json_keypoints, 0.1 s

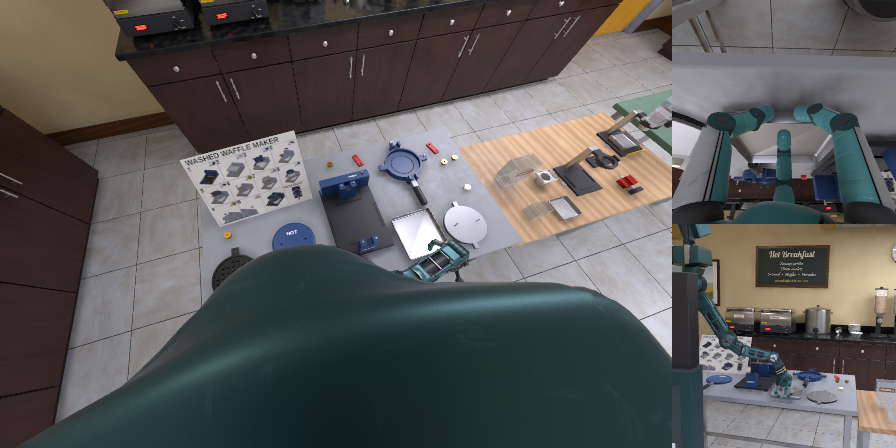R 235 -467 28, 37 1 -93, 45 87 19, 28, tips 0 -23 153, 19 11 152, -19 11 152. Base. Camera 89 -19 885, 41 -13 -90, -30 -95 0
{"arm": {"points": [189.8, -468.2, 139.0, 223.8, -488.2, 23.1, 245.4, -445.8, 32.2], "thumb": [0.0, -22.9, 152.6], "index": [19.4, 11.2, 152.2], "middle": [-19.2, 11.1, 152.4]}, "base": [0.0, 0.0, 0.000]}

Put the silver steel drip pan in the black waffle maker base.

{"arm": {"points": [189.9, -467.9, 129.6, 223.6, -488.7, 13.7, 245.7, -445.7, 22.8], "thumb": [0.0, -23.1, 152.9], "index": [19.4, 11.4, 152.4], "middle": [-19.3, 11.7, 152.5]}}
